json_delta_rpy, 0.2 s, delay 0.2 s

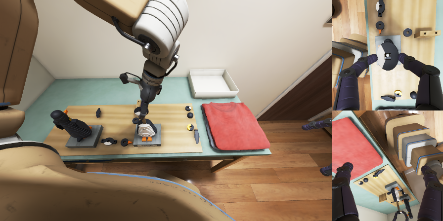R 333 -319 1064, -10 26 -96, -97 17 15, 126, tips 0 -74 146, 0 74 147. L 309 203 1022, -13 33 -94, 93 36 -1, 37, tips 0 27 146, 0 -26 146. Base. Head 20 52. Camera 92 24 1358, 58 21 -79, 34 -94 0

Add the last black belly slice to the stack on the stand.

{"left": {"position": {"x": -0.2, "y": 0.5, "z": -9.7}, "grip": 0.17}}
